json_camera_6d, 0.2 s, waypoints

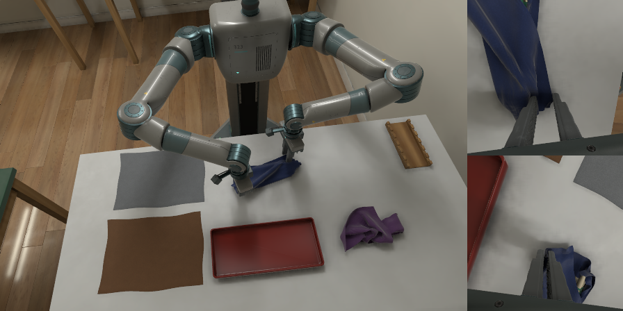R 28 138 1117, 6 51 86, -36 -79 49, 7. L 221 0 1207, 6 51 86, -31 -81 50, 28. Base. Camera 1934, -6 -51 -86
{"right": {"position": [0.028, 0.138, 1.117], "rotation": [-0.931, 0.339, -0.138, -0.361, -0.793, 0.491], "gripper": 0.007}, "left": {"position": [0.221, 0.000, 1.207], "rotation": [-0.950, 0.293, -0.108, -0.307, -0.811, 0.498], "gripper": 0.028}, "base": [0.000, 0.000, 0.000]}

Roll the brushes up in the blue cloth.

{"right": {"position": [0.028, 0.138, 1.117], "rotation": [-0.931, 0.338, -0.138, -0.361, -0.793, 0.491], "gripper": 0.004}, "left": {"position": [0.221, 0.007, 1.217], "rotation": [-0.950, 0.292, -0.109, -0.306, -0.811, 0.498], "gripper": 0.028}, "base": [0.000, 0.000, 0.000]}
